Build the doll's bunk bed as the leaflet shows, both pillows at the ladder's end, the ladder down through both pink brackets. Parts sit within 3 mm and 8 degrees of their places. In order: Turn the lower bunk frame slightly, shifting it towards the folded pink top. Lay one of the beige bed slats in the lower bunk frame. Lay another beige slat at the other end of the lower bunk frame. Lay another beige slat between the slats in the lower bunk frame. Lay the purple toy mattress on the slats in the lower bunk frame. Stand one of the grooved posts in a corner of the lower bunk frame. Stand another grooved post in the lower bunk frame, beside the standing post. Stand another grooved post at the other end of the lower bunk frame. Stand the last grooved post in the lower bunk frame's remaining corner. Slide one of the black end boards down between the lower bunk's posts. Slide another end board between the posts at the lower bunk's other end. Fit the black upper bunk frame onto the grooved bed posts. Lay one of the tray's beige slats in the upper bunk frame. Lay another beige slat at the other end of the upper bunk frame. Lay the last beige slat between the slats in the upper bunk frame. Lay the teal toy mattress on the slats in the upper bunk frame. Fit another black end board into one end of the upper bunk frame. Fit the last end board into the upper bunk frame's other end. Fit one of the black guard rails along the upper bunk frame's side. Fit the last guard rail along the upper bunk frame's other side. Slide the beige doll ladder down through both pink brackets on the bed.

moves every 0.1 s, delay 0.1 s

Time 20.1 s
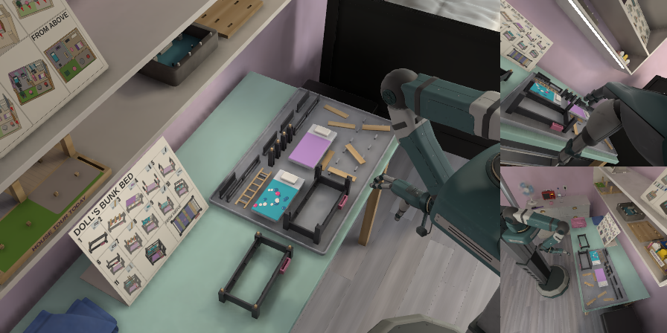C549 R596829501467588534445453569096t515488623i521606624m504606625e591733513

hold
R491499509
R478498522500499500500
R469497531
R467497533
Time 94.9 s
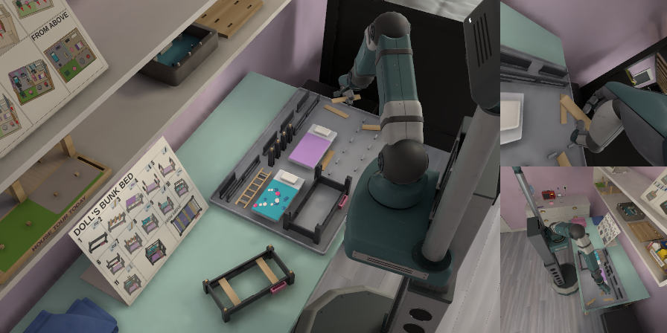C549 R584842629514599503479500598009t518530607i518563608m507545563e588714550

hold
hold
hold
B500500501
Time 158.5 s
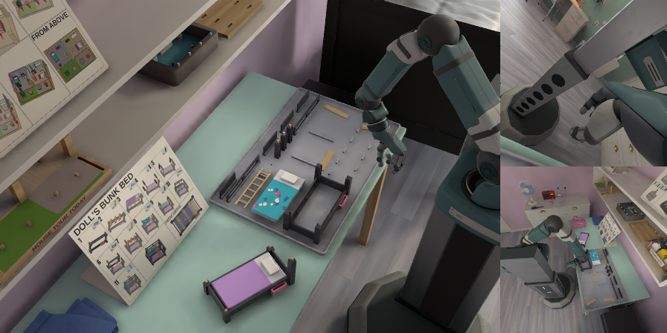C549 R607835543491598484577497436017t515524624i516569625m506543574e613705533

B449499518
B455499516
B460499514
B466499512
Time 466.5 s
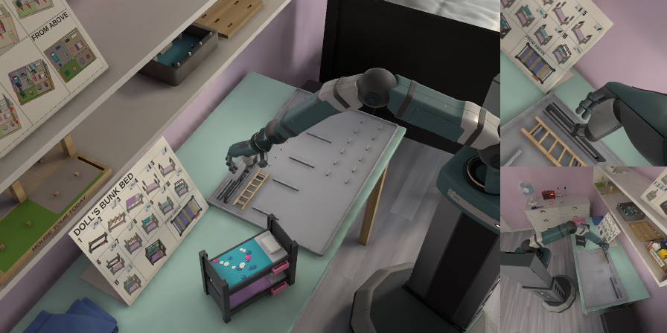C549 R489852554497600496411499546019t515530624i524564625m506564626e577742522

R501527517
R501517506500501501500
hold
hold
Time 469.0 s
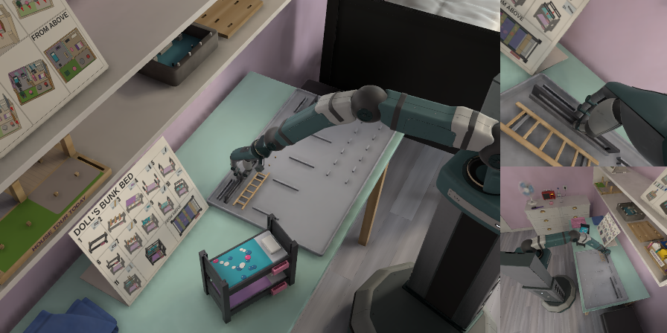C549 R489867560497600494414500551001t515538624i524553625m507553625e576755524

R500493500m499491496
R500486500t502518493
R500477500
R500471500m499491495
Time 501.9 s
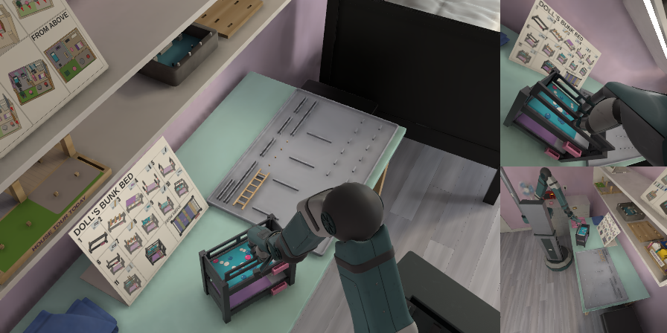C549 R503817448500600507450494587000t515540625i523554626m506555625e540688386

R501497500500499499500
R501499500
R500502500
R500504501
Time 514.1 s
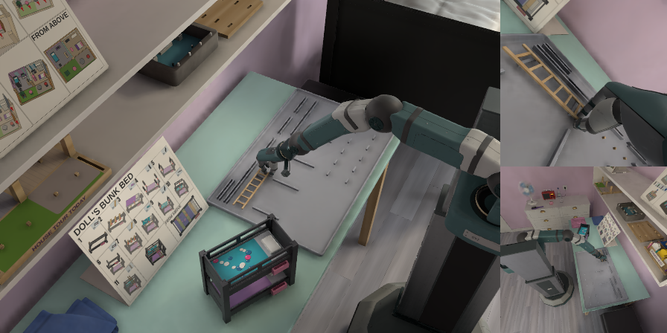C549 R513872566505600508414500551000t515538626i516556627m506544574e585753514

R497471496
R496468494499500500500
R494465490498500500500
R492462486498500501500
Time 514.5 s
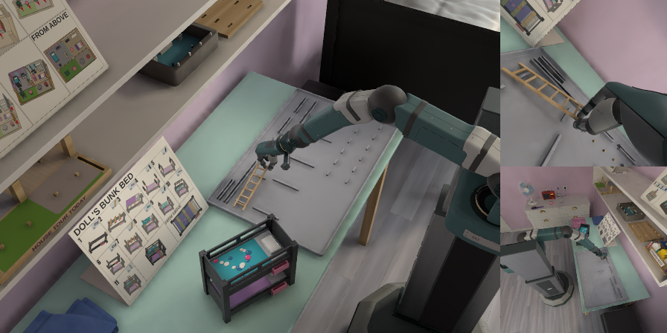C549 R511859564504600507414500551000t515538625i516556626m506544572e585741512

R490461483498500501500
R488463479497500501500
R486467475497500501500
R484469473496500502500
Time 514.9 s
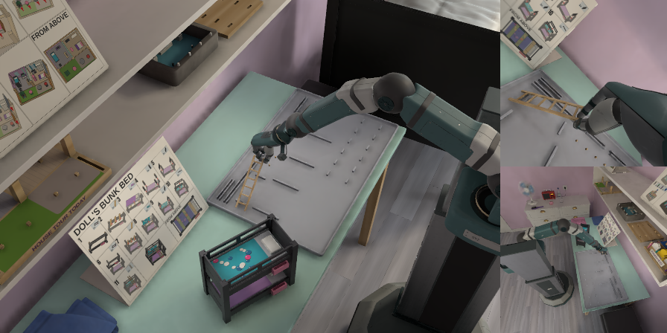C549 R506843556502600504414500551000t515538625i516556626m506544572e586728506

R483473469496500502500
R483475468497499502500
R491472469499496500500
R499467472501494499500
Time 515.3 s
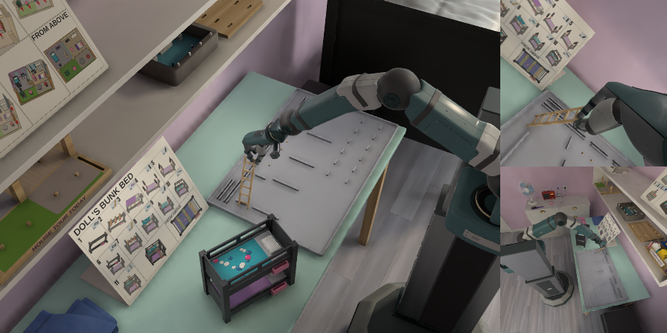C549 R499831543499600499413499550000t515538625i516556626m506544572e586719499

R507464477504491499500
R512462480506489498500
R515461482507488497500
R515462482507488497500
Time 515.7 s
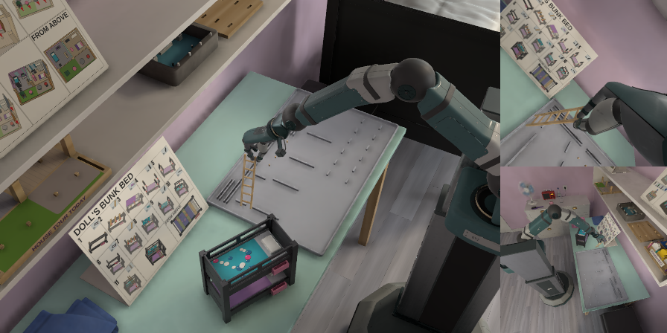C549 R503815534501600506407498537000t515538625i516556626m506544572e593705492

R515462481507489497500
R516462482506489497500
R516461482507488497500
R514464483507489497500
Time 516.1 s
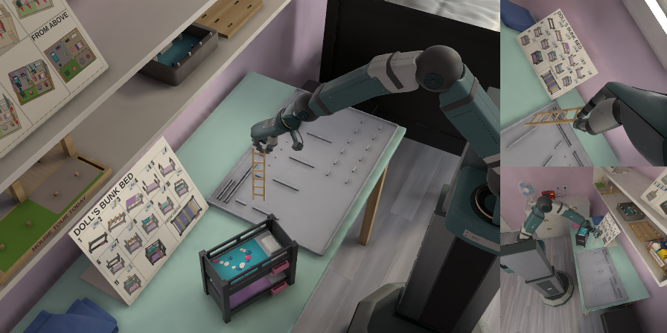C549 R510799527502598517402499520000t515538625i516556626m506544572e604692485

R509478490504493498500
R503493497
hold
R499500500
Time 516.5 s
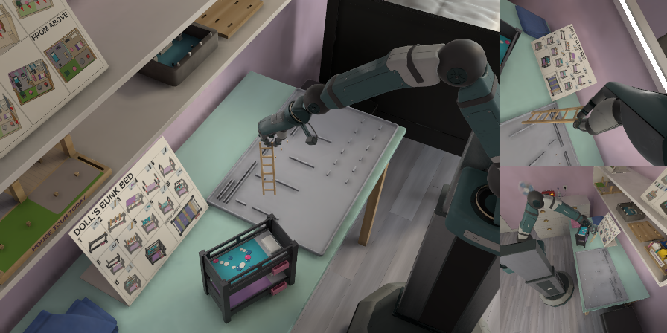C549 R513791523503597523401500512000t515538625i516556626m506544572e607689482

Rt502504498i501496498m500500499
Rt502509497i502491497m500500498
Rt502514495i502486495m500500497
Rt502516494i503485494m500500497
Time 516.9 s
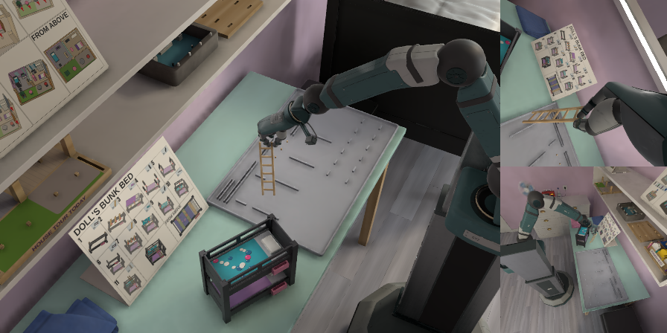C549 R513791523503597522401500512000t515539624i517556626m506544571e607689482

Ri503484493m500500497
Rm500500497
Rm500500497
R500497500i501485494m500500497
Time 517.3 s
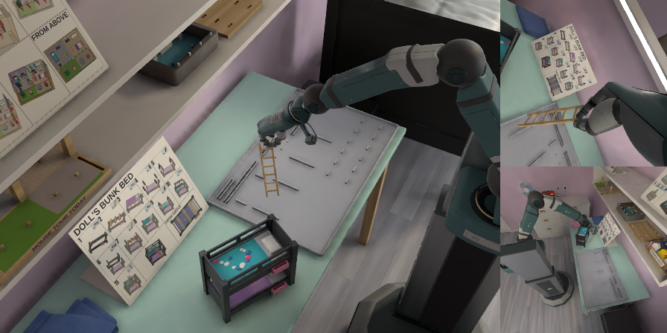C549 R513791523503597522401500512000t515540624i518555625m507544567e607689482

R500479500
R501460497500499500500m500501497
R504459484501496501500
R506468470502493501500
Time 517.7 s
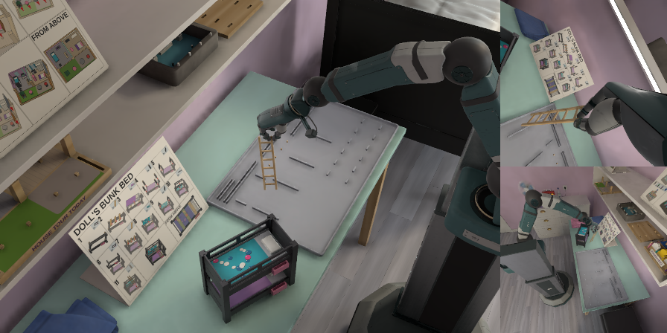C549 R513780522502597523401500511000t515540624i516555625m507545564e614684479

R508482458503490502500
R509494452504488503500
R510500450504487503500
R509500449503488502500
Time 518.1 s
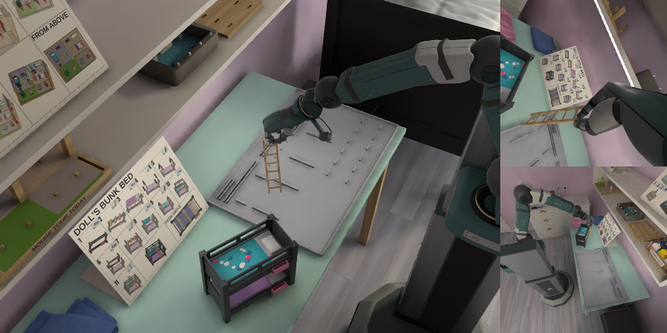C549 R516773504495596528400496495000t515540624i516555625m507545563e622679471

R509500448503487503500
R510501447503486503500
R510501447503486503500
R510501448503486503500
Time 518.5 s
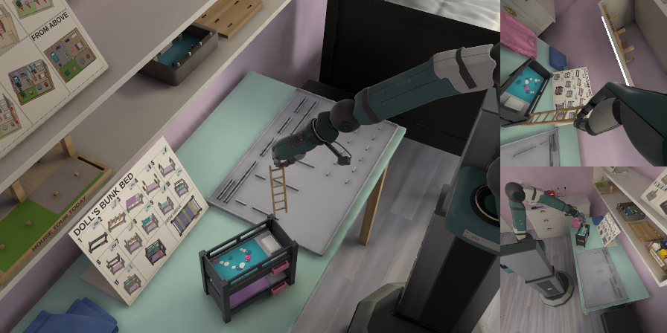C549 R520773483485594532403493475000t515540624i516555625m507545563e629677466

R510501448503486504500
R510502448503486504500
R509509452502487503500
R507517459502489503500
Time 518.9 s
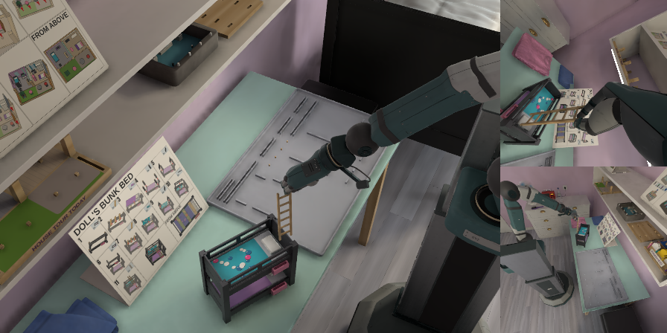C549 R524774462473591532411489455000t515540624i516555625m507545563e633676462

R505526472501493502500
R502532484500496501500
R501535493
R500533497
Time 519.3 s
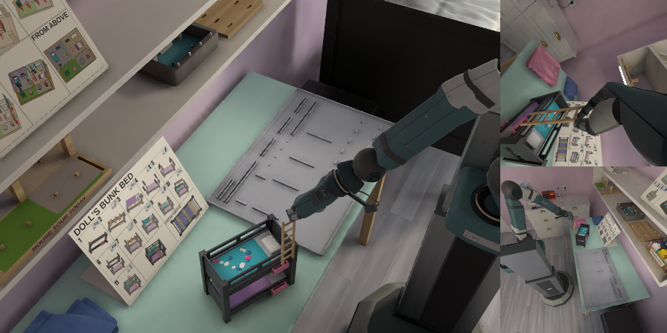C549 R525785452467589531416488447000t515540624i516555625m507545563e625678460

R501521498
hold
hold
hold
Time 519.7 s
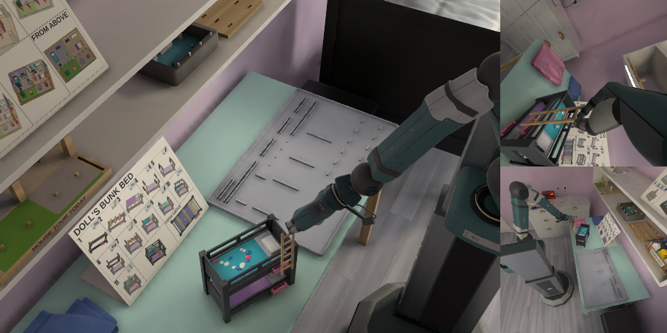C549 R525793452467589531416487447000t515540624i516555625m507545563e621680460

R499500500
hold
R499500500
R499500500
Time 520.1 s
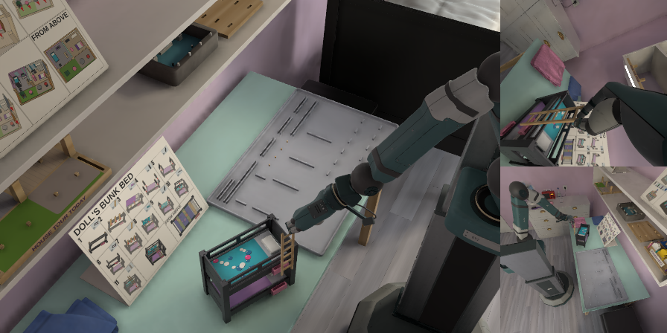C549 R525793452467589530416487447000t515540624i516555625m507545563e621680460

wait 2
R500500500
hold
R499501502
R497502505501500501500t504515495
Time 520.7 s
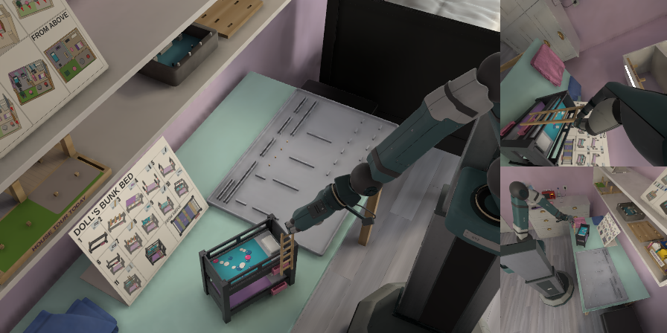C549 R525793452467589531416488447000t515540624i516555625m507545563e620680460

R496502506
R495502507502500501500
R495502508502500501500
R495503508
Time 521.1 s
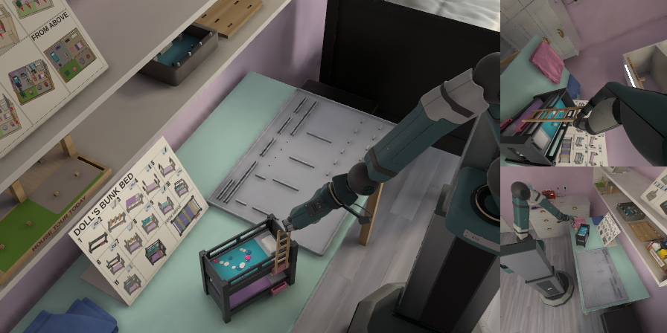C549 R523794455466588533416488447000t516540624i516555625m507545563e618681460

R497502506501500501500
hold
hold
hold
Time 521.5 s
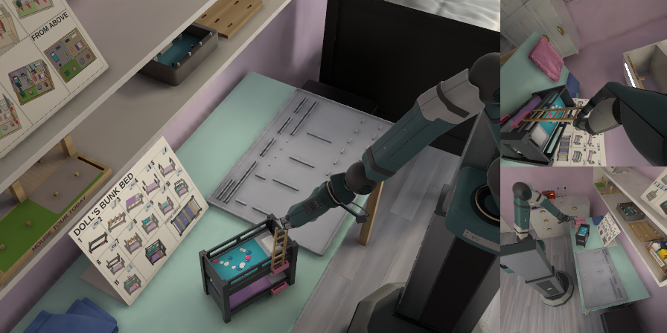C549 R522794456465587534416488447000t516540624i516555625m507545563e617681461

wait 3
Rt502515494
hold
hold
R500500500501499499500
